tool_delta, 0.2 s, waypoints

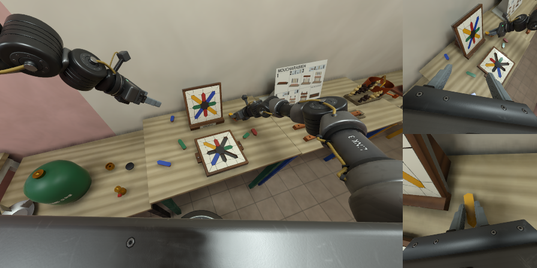R 217 645 632, -38 76 52, 81 0 58, 22. L -194 331 414, 44 77 46, 73 0 -69, 80. Base. Head 1 53. Camera 1486, 0 80 59, 100 0 0

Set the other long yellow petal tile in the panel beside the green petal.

R495468458506500493491 L500501499 B500500500
